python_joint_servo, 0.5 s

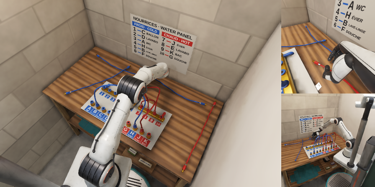R joints 14 52 75 -115 -53 142, 769 -4 72, -21 41 -89, 96 24 -12, 9, tips 24 45 155, 25 89 157, 9 61 105, -14 57 94, -30 56 85. Torso joints 587. Base. Camera -89 -226 1124, 58 14 -80, 24 -97 0
arm.servo_j([0.246, 0.904, 1.306, -2.008, -0.933, 2.481])
arm.gripper.move(0.009)
arm.move_thumb(0.024, 0.045, 0.155)
arm.move_index(0.025, 0.089, 0.157)
arm.move_middle(0.009, 0.061, 0.105)
arm.move_ring(-0.014, 0.057, 0.094)
arm.move_little(-0.030, 0.056, 0.085)
torso.move(0.587)
base.move(0.000, 0.000, 0.000)

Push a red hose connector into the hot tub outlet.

arm.servo_j([0.194, 0.924, 1.369, -2.022, -0.784, 2.556])
arm.move_middle(0.009, 0.062, 0.105)
arm.move_ring(-0.014, 0.057, 0.093)
